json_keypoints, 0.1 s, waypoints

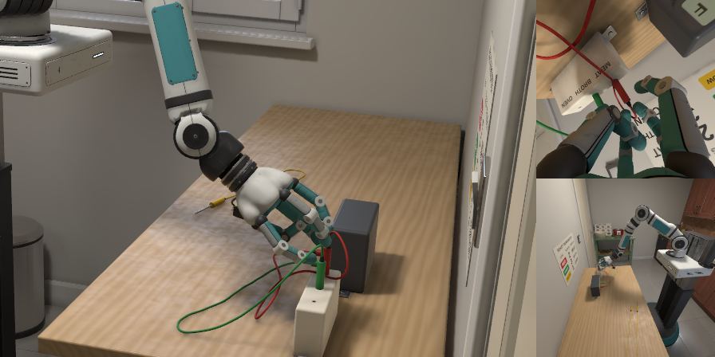R 702 -235 134, 80 2 -59, 59 -6 80, 30, tips 0 29 100, 33 -11 147, 12 16 147, -12 17 147, -33 -11 147. Camera 904 -1525 658, -21 93 -31, 97 24 6
{"arm": {"points": [605.5, -236.7, 205.2, 687.1, -233.5, 113.8, 716.8, -236.2, 153.9], "thumb": [0.0, 28.5, 100.0], "index": [33.0, -10.9, 146.6], "middle": [11.7, 16.1, 146.9], "ring": [-12.1, 16.5, 147.0], "little": [-32.7, -10.7, 147.0]}}

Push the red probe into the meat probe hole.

{"arm": {"points": [603.0, -235.3, 207.2, 683.8, -230.1, 115.1, 713.8, -236.8, 154.7], "thumb": [0.0, 27.4, 99.7], "index": [33.0, -10.1, 146.4], "middle": [12.0, 17.1, 147.6], "ring": [-12.1, 16.7, 147.4], "little": [-32.8, -10.8, 146.9]}}
